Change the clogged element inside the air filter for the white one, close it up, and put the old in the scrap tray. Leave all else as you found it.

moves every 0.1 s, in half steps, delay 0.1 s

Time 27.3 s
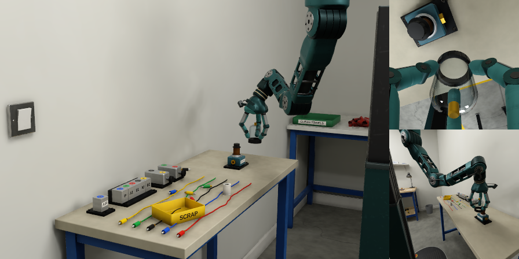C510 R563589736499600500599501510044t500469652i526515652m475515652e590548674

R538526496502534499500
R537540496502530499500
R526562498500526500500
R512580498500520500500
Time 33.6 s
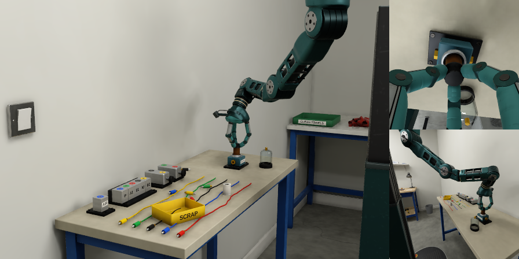C510 R541598738500600500574500567022t500480651i517510652m484509651e575534687

R500500500500588500500i507504501m492505501
R504502498500608500500t500498500i503502500m497502500
R502500499501612502500t500501500
R499500498501612502500i499500500m501499500
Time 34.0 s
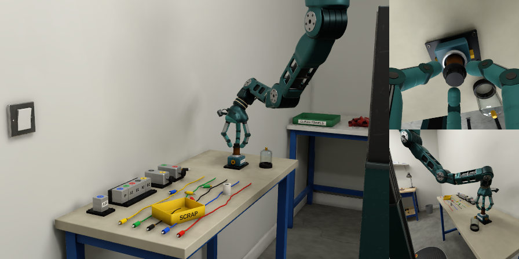C510 R541598738501600500600499509038t500473652i524514653m476514652e579545676

R499500498500612500500t500502500i497498500m502499500
R499500498502610499500t500505500i496497500m507496500
R497500499502602499500i495497500m504498500
R497500499501566502500t500505500i495497500m504498500
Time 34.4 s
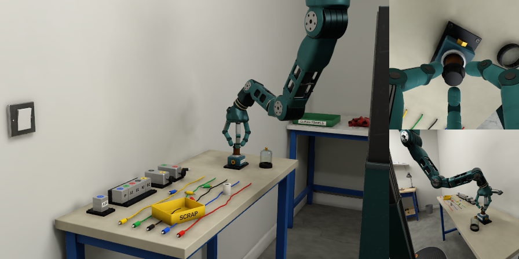C510 R541598738500600500574500433031t500476652i521512653m480512652e579552666

R500500500500516500500t500505500i495497500m504498500
R502500499499458498500t500502499i497498498m503499499
R500500500499412498500t500505498i493496496m507496497
R500500500500392500500t500509496i489494494m510494495
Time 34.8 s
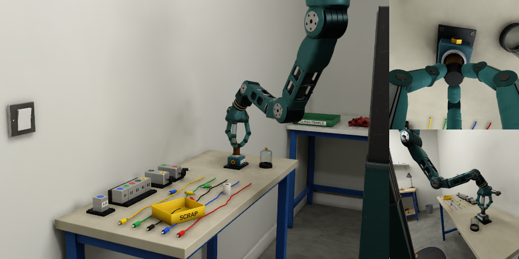C510 R541598738501600500576499435023t500480652i517510652m483510652e579551668

R500500500499388503500t500511495i488493494m512493494
R500500500498388501500t500511495i487492493m512493493
R500498500500388500500t500509496i489494495m510494495
R498498501500388500500t500503499i496498499m503498499
